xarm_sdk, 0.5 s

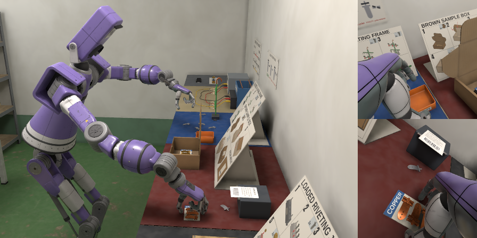R 629 -467 832, -5 3 -100, 100 3 -5, 43, tips 15 7 120, 15 87 121, 6 44 74, -10 40 66. L 549 270 1009, 13 -42 -90, -98 9 -18, 43, tips 15 -7 120, 15 -86 121, 6 -43 74, -10 -40 66. Base. Camera 685 -1590 1586, -9 94 -33, 100 9 0
right.set_servo_cartesian([629.4, -466.6, 832.1, -177.2, -2.1, 91.8])
right.set_gripper_position(383)
right.move_thumb(14.7, 7.0, 120.1)
right.move_index(15.1, 86.7, 120.8)
right.move_middle(6.1, 43.8, 74.2)
right.move_ring(-9.8, 40.2, 65.8)
left.set_servo_cartesian([549.5, 269.9, 1008.9, -168.9, -23.6, -99.5])
left.set_gripper_position(381)
left.move_thumb(15.3, -6.8, 120.0)
left.move_index(14.6, -86.4, 120.6)
left.move_middle(6.1, -43.1, 73.9)
left.move_ring(-10.3, -39.8, 66.1)
base.move(0.0, 0.0, 0.0)

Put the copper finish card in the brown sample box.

right.set_servo_cartesian([627.7, -466.4, 822.2, -177.1, -2.1, 91.8])
right.set_gripper_position(348)
right.move_thumb(14.7, 11.0, 114.1)
right.move_index(15.1, 81.4, 112.4)
right.move_middle(6.1, 43.8, 74.3)
right.move_ring(-9.8, 40.1, 65.5)
left.set_servo_cartesian([549.6, 269.9, 1009.1, -168.9, -23.6, -99.5])
left.set_gripper_position(384)
left.move_thumb(15.2, -6.6, 119.7)
left.move_middle(6.1, -43.6, 73.3)
left.move_ring(-10.3, -40.0, 65.7)
base.move(0.1, -0.1, 0.0)
